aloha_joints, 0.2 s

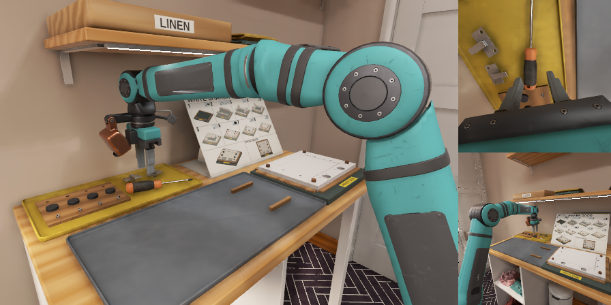R joints -42 19 78 -1 81 -81, 653 528 84, 4 2 -100, -83 -55 -4, 44. Base. Camera -92 430 352, 94 -18 -30, -19 -98 1
[-0.732, 0.328, 1.361, -0.013, 1.414, -1.421, 0.40, 0.000, 0.000, 0.000]

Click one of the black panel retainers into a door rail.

[-0.795, 0.432, 1.235, -0.001, 1.463, -1.359, 0.40, 0.000, 0.000, 0.000]
